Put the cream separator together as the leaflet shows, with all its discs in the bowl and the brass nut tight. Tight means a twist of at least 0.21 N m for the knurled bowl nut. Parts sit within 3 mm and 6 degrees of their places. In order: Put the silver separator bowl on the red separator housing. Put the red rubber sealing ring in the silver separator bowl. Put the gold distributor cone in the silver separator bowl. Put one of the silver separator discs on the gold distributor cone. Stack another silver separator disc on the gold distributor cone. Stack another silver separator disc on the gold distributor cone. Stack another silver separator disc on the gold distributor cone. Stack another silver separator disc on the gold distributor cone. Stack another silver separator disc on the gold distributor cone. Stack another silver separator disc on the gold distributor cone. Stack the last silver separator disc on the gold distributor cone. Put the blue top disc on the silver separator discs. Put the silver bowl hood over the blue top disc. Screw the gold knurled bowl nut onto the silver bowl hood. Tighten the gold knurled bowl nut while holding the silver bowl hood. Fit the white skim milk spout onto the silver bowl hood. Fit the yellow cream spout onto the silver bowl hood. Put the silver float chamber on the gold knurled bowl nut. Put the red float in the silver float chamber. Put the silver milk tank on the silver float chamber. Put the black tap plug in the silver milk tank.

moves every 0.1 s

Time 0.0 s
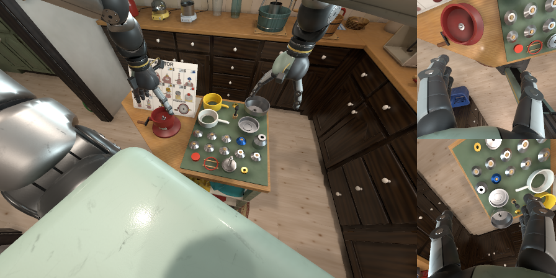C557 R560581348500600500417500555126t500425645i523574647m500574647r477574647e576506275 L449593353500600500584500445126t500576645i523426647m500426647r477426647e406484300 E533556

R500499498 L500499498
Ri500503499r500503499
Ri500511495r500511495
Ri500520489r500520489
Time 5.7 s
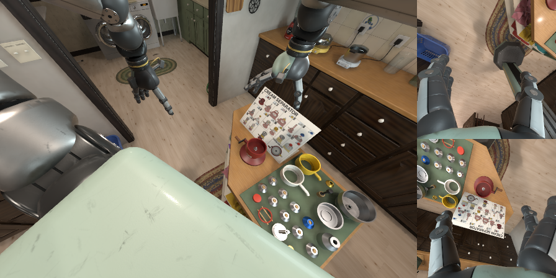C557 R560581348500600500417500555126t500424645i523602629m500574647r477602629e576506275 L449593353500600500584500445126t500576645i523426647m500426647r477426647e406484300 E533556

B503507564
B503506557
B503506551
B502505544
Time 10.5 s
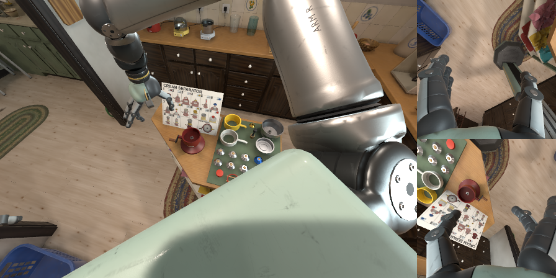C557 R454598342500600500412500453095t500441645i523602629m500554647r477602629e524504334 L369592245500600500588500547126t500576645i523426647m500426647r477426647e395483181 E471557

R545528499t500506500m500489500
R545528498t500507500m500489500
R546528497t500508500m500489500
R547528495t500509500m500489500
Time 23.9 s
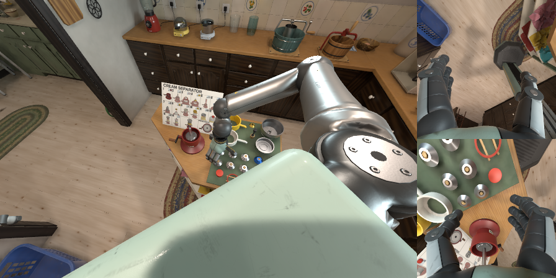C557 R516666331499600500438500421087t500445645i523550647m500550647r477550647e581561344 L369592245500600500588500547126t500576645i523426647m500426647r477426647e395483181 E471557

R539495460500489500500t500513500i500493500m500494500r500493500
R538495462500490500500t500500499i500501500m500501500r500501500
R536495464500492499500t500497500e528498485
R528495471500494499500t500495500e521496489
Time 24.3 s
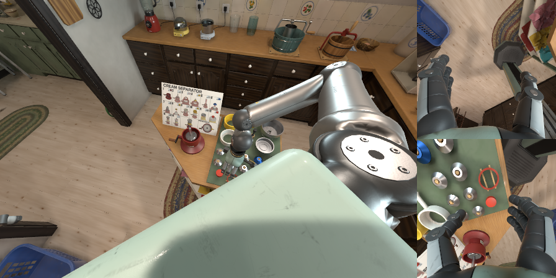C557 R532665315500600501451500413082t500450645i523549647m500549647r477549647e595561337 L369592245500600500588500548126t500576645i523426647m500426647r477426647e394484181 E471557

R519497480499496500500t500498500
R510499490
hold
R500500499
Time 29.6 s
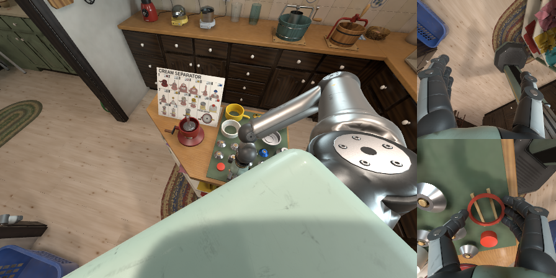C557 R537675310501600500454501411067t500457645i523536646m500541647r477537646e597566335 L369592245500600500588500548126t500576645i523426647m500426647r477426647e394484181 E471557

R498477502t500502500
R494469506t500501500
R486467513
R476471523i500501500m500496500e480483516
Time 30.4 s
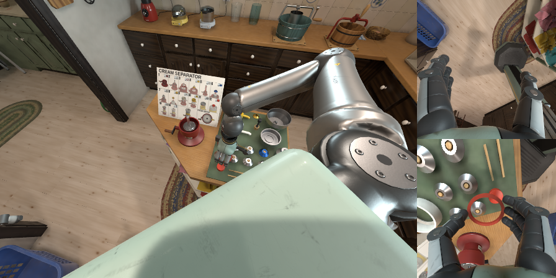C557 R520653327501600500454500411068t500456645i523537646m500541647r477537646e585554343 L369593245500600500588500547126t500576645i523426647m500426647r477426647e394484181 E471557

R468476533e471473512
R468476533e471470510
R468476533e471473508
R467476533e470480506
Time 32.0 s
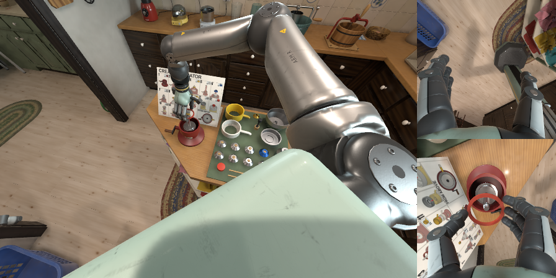C557 R474631375501600500454500411068t500456645i523537646m500541647r477537646e538534349 L369592244500600500588500547126t500576645i523426647m500426647r477426647e395483181 E471557

hold
hold
R501510499
R501521499
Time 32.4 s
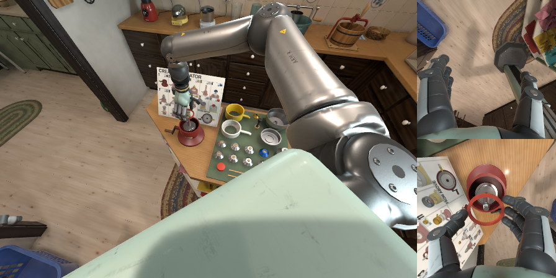C557 R474633375500600500454500411068t500456645i523537646m500541647r477537646e538535349 L369592244500600500588500547126t500576645i523426647m500426647r477426647e395484181 E471557

R501531499e492517501
R501537500e490518500
R501536499e491520500
R501531499
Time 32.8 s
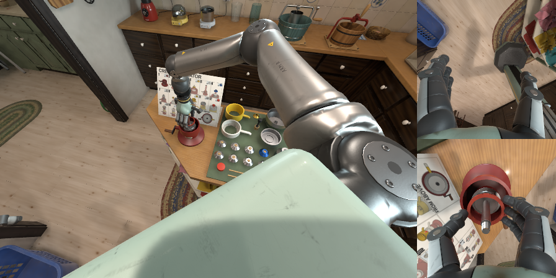C557 R474648375501600500454500411068t500456645i523537646m500541647r477537646e535543349 L369592244500600500588500548126t500576645i523426647m500426647r477426647e395483181 E471557

R501522500
R502515499
R502506499
hold
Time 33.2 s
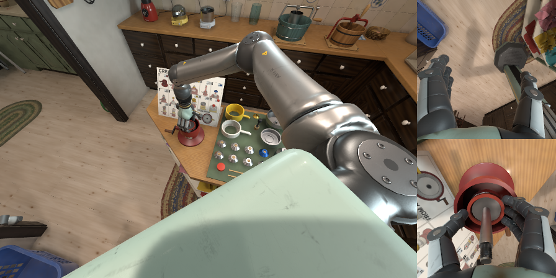C557 R474655375500600500454500411067t500456645i523537646m500541647r477536646e534548349 L369592244500600500588500547126t500576645i523426647m500426647r477426647e395484181 E471557

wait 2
Rt500501500m500498500
Rt500499500i500501500m500499500r500501500
Rm500501500
hold
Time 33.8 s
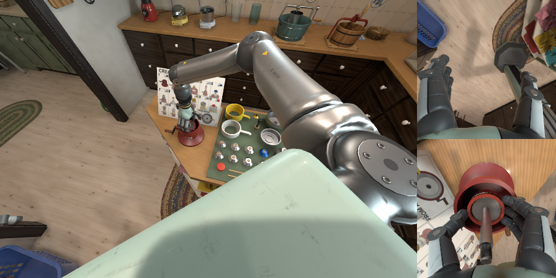C557 R474655375500600500454500411068t500455645i523536646m500541647r477536646e534548349 L369592245500600500588500548126t500576645i523426647m500426647r477426647e395484181 E471557

Rt500498500i500502500m500501500r500502500
Rt500497500i500503500m500502500r500503500
Rt500495500i500505500m500503500r500505500
Rt500494500i500506500m500503500r500506500
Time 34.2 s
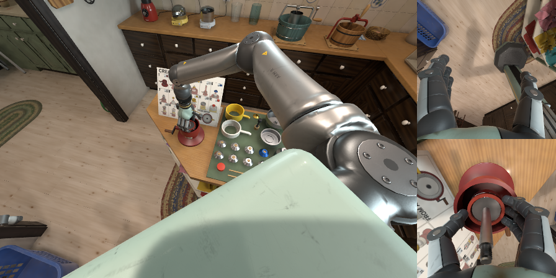C557 R474655375500600500453500411069t500456645i523537646m500542647r477536646e534548349 L369592245500600500588500548126t500576645i523426647m500426647r477426647e395484181 E471557

Ri500507500m500503500r500507500
Rt500492500i500507500m500504500r500507500
Ri500508500r500508500
Rt500491500i500509501m500504500r500508501
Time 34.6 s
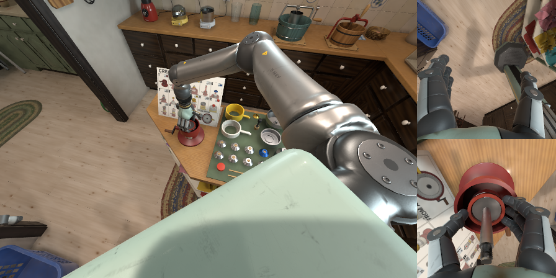C557 R474655375500600500454500411069t500456645i523537646m500543647r477537646e534548349 L369592245500600500588500547126t500576645i523426647m500426647r477426647e395484181 E471557

Rt500490500m500505500r500509501
Rt500489500i500510501r500510501
Rt500487499i500510500r500510500
Rt500486499i500510500r500510500
Rt500485499i500511500m500505500r500511500
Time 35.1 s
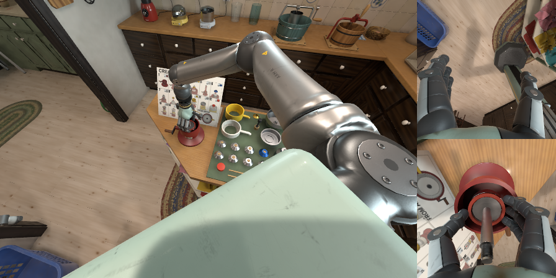C557 R474655375500600500454500411070t500456645i523538646m500544647r477537646e534548349 L369592245500600500588500547126t500576645i523426647m500426647r477426647e395484181 E471557

Rt500484499
Ri500512500r500512500
Rt500483498i500513499m500505499
Rt500482498m500506499r500513500
Rt500481498i500514499
Rt500480498r500514500
Rt500479498i500514500m500506500
Rt500478497i500515500r500515500
Rt500477497
Ri500516499m500507500r500516499
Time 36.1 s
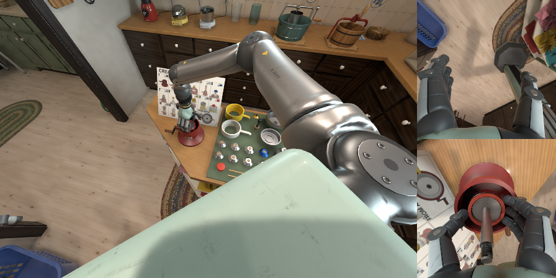C557 R474655375500600500454500411070t500456645i523538646m500544647r477537646e534548349 L369592245500600500588500548126t500576645i523426647m500426647r477426647e395484181 E471557

Rt500476496
R500495498t500475496i500517500r500517499
R500486498t500474496
R501479499t500475496i500516500r500516500
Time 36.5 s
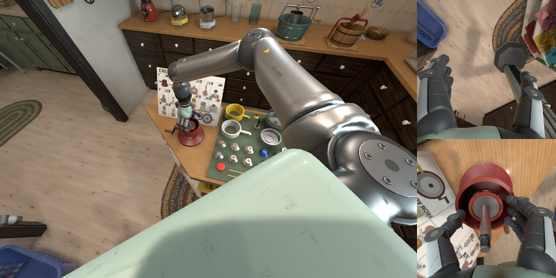C557 R474651375500600500454500411087t500444644i523548646m500549647r477547646e534546349 L369592244500600500588500547126t500576645i523426647m500426647r477426647e395484181 E471557

R501476500t500486498i500511500m500501500r500512500
R501481499t500511502i500496501m500496500r500497501
Rt500517503i500494501r500494501
Rt500514502i500494501m500496500r500494501
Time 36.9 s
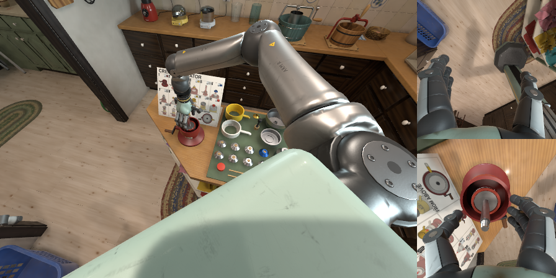C557 R474645375500600500454500411082t500447645i523549647m500547647r477549647e536542349 L369592244500600500588500547126t500576645i523426647m500426647r477426647e395484181 E471557

Rt500506501i500495500r500495500
hold
Rt500501500
Rt500503500
R503499499t500504500
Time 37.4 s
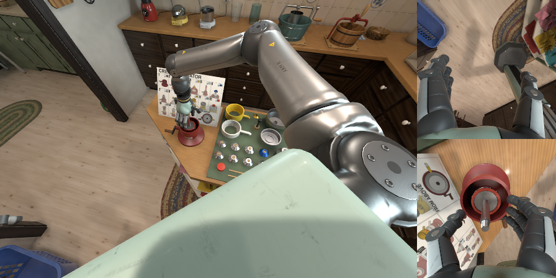C557 R474646375500600500454500411077t500450645i523545647m500545647r477545646e536542349 L369592244500600500588500547126t500576645i523426647m500426647r477426647e395484181 E471557

Rt500503500i500498500m500498500r500498500
R502499500t500501500i500499500m500499500r500499500
Rt500501500r500499500
Rr500501500
Ri500501500m500501500
Rt500496501i500509501m500505501r500508501
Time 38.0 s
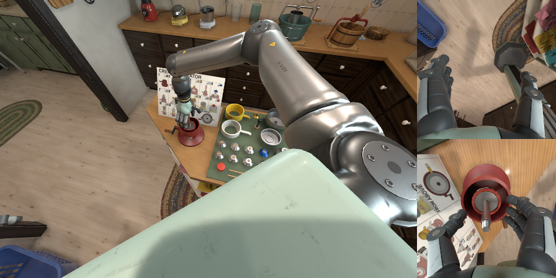C557 R474645375500600500454500411073t500453645i523544647m500544647r477544646e536542349 L369592244500600500588500547126t500576645i523426647m500426647r477426647e395484181 E471557

Rt500487503i500525499m500513502r500525499
Rt500479502i500541493m500523501r500544491
Rt500479500i500539488m500523499r500543486
Rt500484498i500529486m500516498r500530486
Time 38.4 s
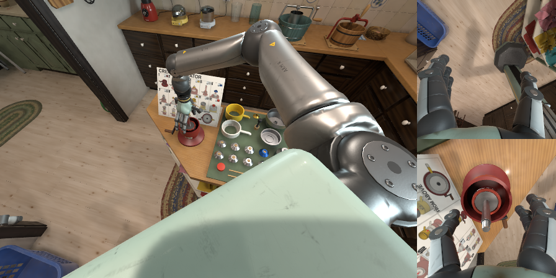C557 R474645375500600500454500411114t500435648i523583642m500566648r477586640e536542349 L369592244500600500588500548126t500576645i523426647m500426647r477426647e395484181 E471557

Ri500518488r500516489
Rt500495498i500511492r500508494
Rt500496498i500506495
R502499500t500499499m500499500
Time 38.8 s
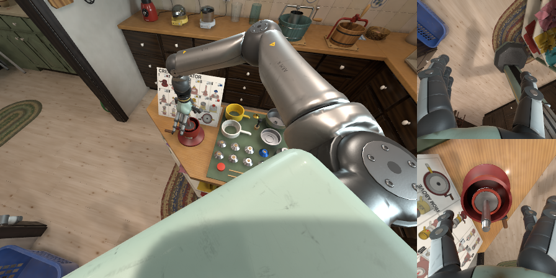C557 R474645375500600500454500411126t500426645i523602630m500573647r477602629e536542349 L369592244500600500588500547126t500576645i523426647m500426647r477426647e395484181 E471557

R509496502t500504500m500495500
R519492505500501500500t500508500m500492500
R531489510500502500500t500510500m500490500
R540487513500502500500t500510499m500490499
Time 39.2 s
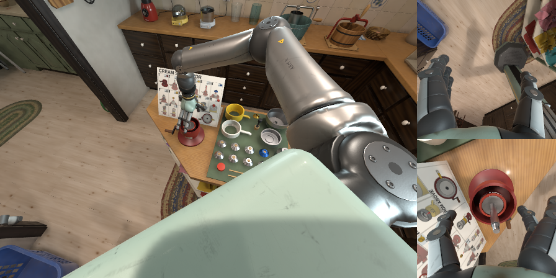C557 R481643377501600500452501412114t500433646i523603629m500565647r477603629e543540350 L369593244500600500588500547126t500576645i523426647m500426647r477426647e395484181 E471557

R546486515500503500500t500508499m500490499e536488500
R550487516500504500500t500507499m500490499
R551488517500504500500t500506500m500490500
R551490517500504500500t500507500m500489500
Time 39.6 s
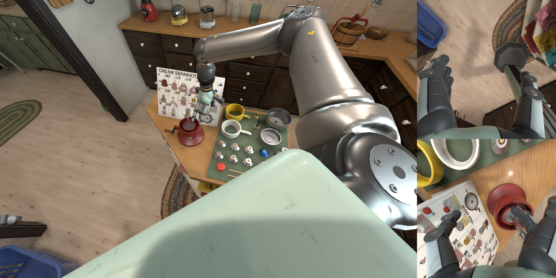C557 R502637384500600501448501415092t500442645i523603629m500552646r477602629e560536349 L369592244500600500588500547126t500576645i523426647m500426647r477426647e395483181 E471557

R551496517500504500500t500507500m500489496
R552503517500504500500t500508500m500489491
R551510517500505500500t500509500m500489488e523503495
R550515517500505500500t500509497m500496493e521507495
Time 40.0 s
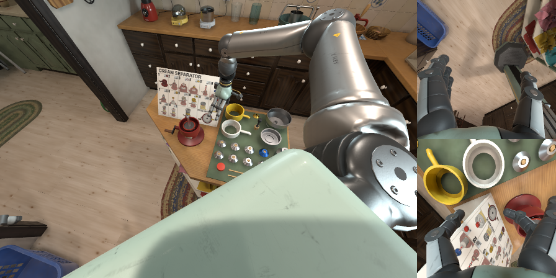C557 R524638392500600500443500418069t500450645i523603629m500536638r477602629e574536346 L369592245500600500588500548126t500576645i523426647m500426647r477426647e394484181 E471557

R548517516500504500500t500509494m500497494
R548519515500504500500t500509491e519516495
R548518516501504500500t500508490e517517495
R549518516500504499500t500504493e512516497
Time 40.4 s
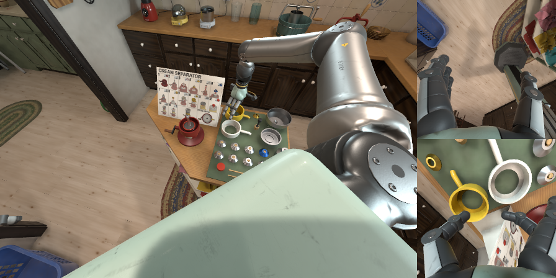C557 R545646399500600500438500422054t500462637i523603629m500533632r477602629e583542344 L369592245500600500588500548126t500576645i523426647m500426647r477426647e395483181 E471557

R549517516500504500500t500502495e509514498
R548517516501504500500t500501497e507515498
R548518516501504500500t500500503i500499501m500496499e502516499
R547518516500504500500t500498502i500500501m500499500
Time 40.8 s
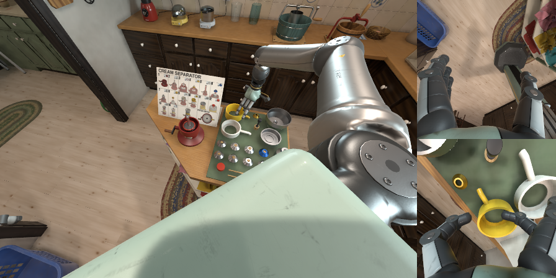C557 R567655407500600500433500426050t500465632i523602629m500532632r477602629e586549343 L369592245500600500588500548126t500576645i523426647m500426647r477426647e394484181 E471557

R545518515500503499500t500501500
R541519514501502499500t500501497m500502500
R527520509501502500500
R514519503i500501499m500501500
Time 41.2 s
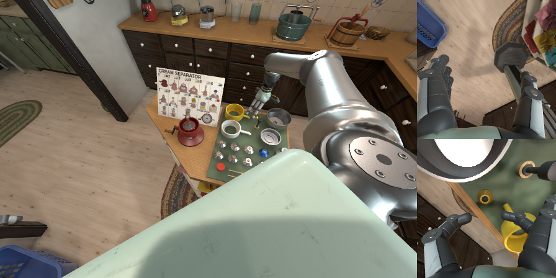C557 R583664412500600499430500429050t500465631i523601631m500533632r477602629e581558344 L369592245500600500588500548126t500576645i523426647m500426647r477426647e394484181 E471557

R504511500i500502498
hold
R500498499
hold
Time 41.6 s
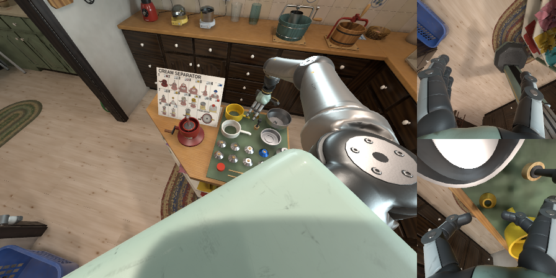C557 R585667413500600500430500429050t500465630i523601631m500533632r477602629e579561345 L369592244500600500588500547126t500576645i523426647m500426647r477426647e394484181 E471557

hold
hold
hold
R499499498
R498498498
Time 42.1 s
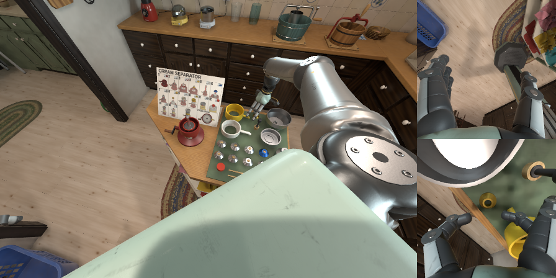C557 R584667413500600500430500429050t500465630i523601631m500533632r477602629e579561345 L369592245500600500588500548126t500576645i523426647m500426647r477426647e394484181 E471557

R499498498
hold
hold
hold
R499507497500498500500
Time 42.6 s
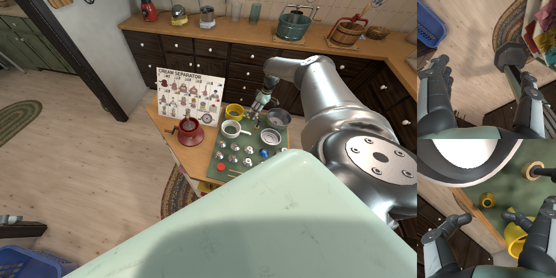C557 R584667413500600500430500429050t500465630i523601631m500533632r477602629e579560345 L369592245500600500588500547126t500576645i523426647m500426647r477426647e394484181 E471557

R499515496500496500500
R500519496500496500500
R500520497501497500500
R500517498
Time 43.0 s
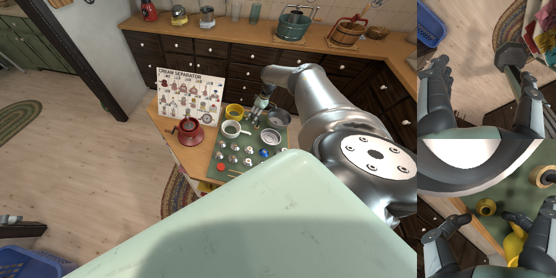C557 R584676412500600500434500425050t500465630i523601631m500533632r477602629e577566344 L369592245500600500588500547126t500576645i523426647m500426647r477426647e394484181 E471557

R500513498
R500511498
R499510498
R500505499
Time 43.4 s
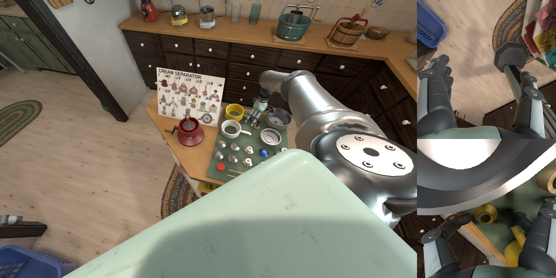C557 R584681412500600500434501425050t500465630i523601631m500533631r477602629e573571344 L369592245500600500588500547126t500576645i523426647m500426647r477426647e394484181 E471557

hold
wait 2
Rt500503499i500502498m500496499
Rt500505499m500495499
hold
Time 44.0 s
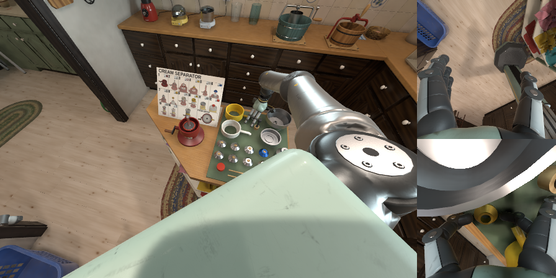C557 R584681412500600501434501425044t500468629i523600631m500529631r477602629e573571344 L369592245500600500588500547126t500576645i523426647m500426647r477426647e394484181 E471557

Rm500495500
R500499498t500503500m500495500
Rt500506500m500495500
Rm500495500
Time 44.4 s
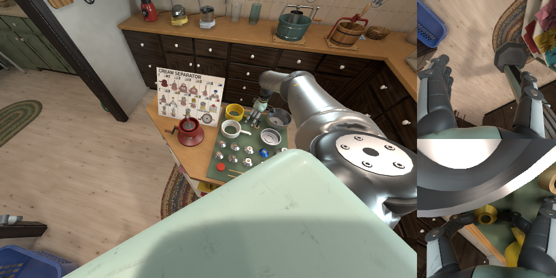C557 R584681412500600501434501425036t500472629i523600631m500525631r477602629e573571344 L369592245500600500588500547126t500576645i523426647m500426647r477426647e394484181 E471557

Rt500501499m500498499
Rt500503498i500500499m500493497r500498502
Ri500498502m500492497r500496504
R500498499t500505498i500496503m500491497r500494505
Rt500506498i500496503r500494505
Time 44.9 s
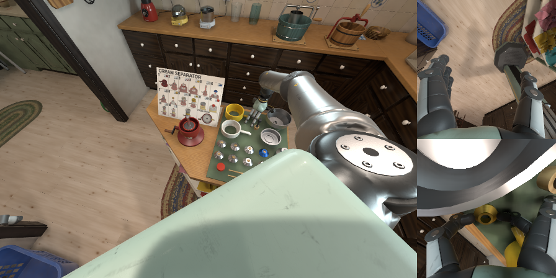C557 R584681412500600500434500425036t500471629i523598633m500525631r477598633e573571344 L369592245500600500588500548126t500576645i523426647m500426647r477426647e394484181 E471557

Rt500507497i500495504m500490496r500494504
Rt500508497i500494505m500489496r500494504
R501498499i500494505m500488495r500494505
Rt500509496m500487494r500493505
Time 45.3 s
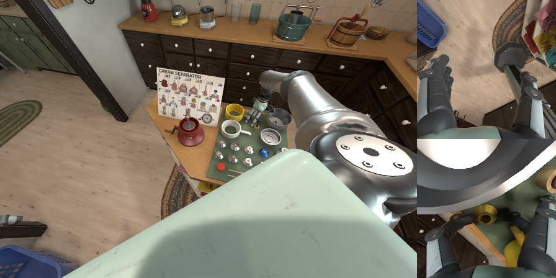C557 R584680412500600500434500425036t500471630i523595636m500525631r477595636e573571344 L369592245500600500588500547126t500576645i523426647m500426647r477426647e394484181 E471557

hold
R500498499i500495504m500486494r500493504
R500496500
R500493500r500493504
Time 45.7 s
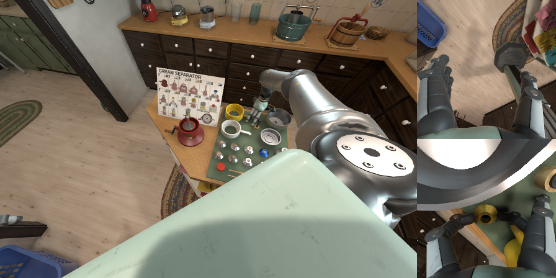C557 R584679412500600500434500425036t500471630i523590639m500525631r477589639e574570344 L369592245500600500588500548126t500576645i523426647m500426647r477426647e394484181 E471557

R500490499i500498501r500493504
R501488499r500493504
R500483498r500493504
R499475498
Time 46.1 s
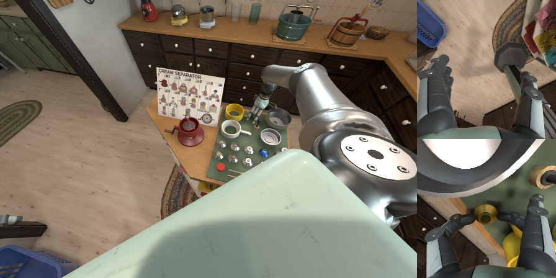C557 R584673412500600501434501425036t500471630i523585643m500525631r477581644e577565344 L369592244500600500588500547126t500576645i523426647m500426647r477426647e394484181 E471557

R500464499
R499454498
R491454495
R477462490
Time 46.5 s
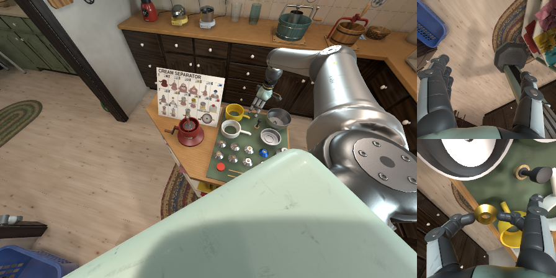C557 R581655411500600501434501425036t500471630i523584643m500525631r477579645e586553343 L369592244500600500588500547126t500576645i523426647m500426647r477426647e394484181 E471557

R463473486
R454481483
R450485482
R449486481
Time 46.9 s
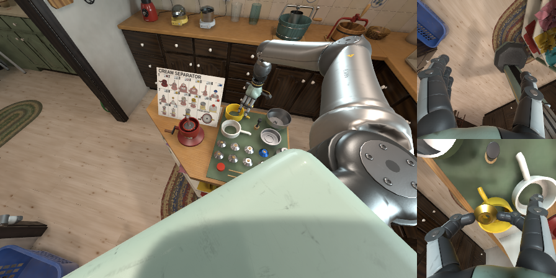C557 R561648404500600501434501425036t500471630i523584643m500525631r477579645e589547341 L369592245500600500588500548126t500576645i523426647m500426647r477426647e394484181 E471557

R450486482
R450486481
R451486481
R451486482
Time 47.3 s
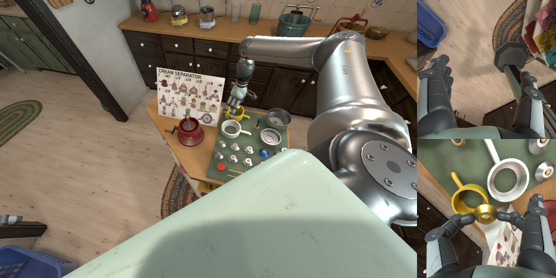C557 R539642397500600501434501425036t500471630i523584643m500525631r477579645e585545343 L369592245500600500588500547126t500576645i523426647m500426647r477426647e394484181 E471557

R450486482e474489509
R450487482e468486510
R451486482e467487509
R450486481e465486508
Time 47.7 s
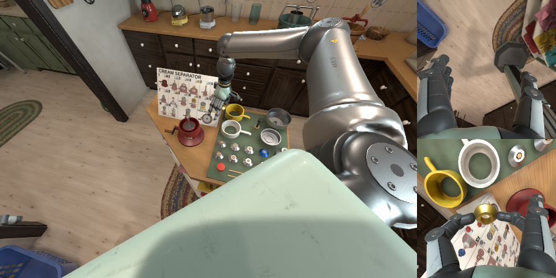C557 R517637389500600501434501425036t500471630i523584643m500525631r477579645e574540347 L369592245500600500588500548126t500576645i523426647m500426647r477426647e394483181 E471557

R451487481e465487506
R451487481
R451489482e459492504
R450492482499499500500e455489502
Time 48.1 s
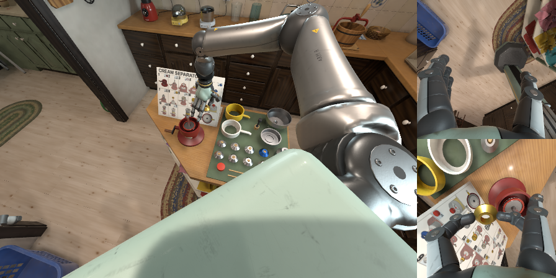C557 R495631382500600500434501425036t500471630i523584643m500525631r477579645e559535349 L369592244500600500588500547126t500576645i523426647m500426647r477426647e395483181 E471557

R451495482e455493500
R452498483
R460502485
R474507489
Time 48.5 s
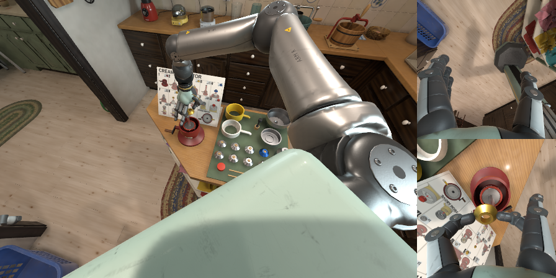C557 R476632375501600500434500424036t500471630i523584643m500525631r477579645e541534349 L369592244500600500588500547126t500576645i523426647m500426647r477426647e395483181 E471557

R486508494
R496503498
R501500499
hold
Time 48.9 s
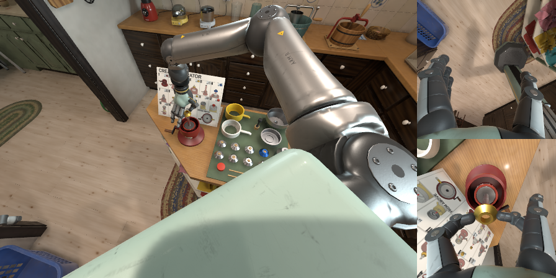C557 R473634374500600500434500425036t500471630i523584643m500525631r477579645e537535349 L369592244500600500588500547126t500576645i523426647m500426647r477426647e395483181 E471557

hold
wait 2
R503499500
hold
hold
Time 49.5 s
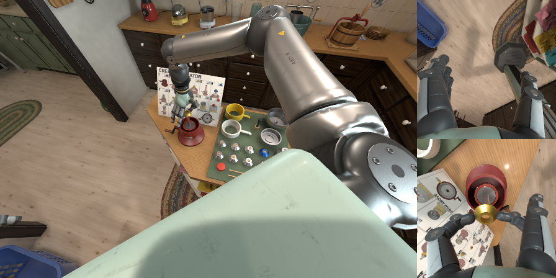C557 R474634375500600500434500424036t500471630i523584643m500525631r477579645e538535349 L369592244500600500588500547126t500576645i523426647m500426647r477426647e395483181 E471557

hold
R501508499
R501516499
R501519500
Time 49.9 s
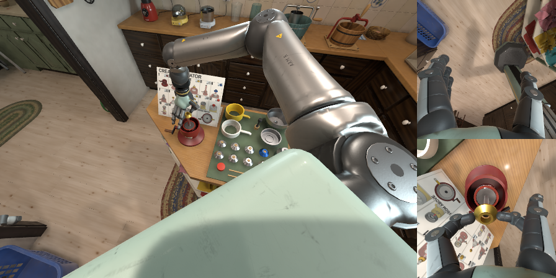C557 R474637375501600500434500424036t500471630i523584643m500525631r477579645e537538349 L369592244500600500588500548126t500576645i523426647m500426647r477426647e395483181 E471557

R500517500
R501523499
R501529499
R501530499
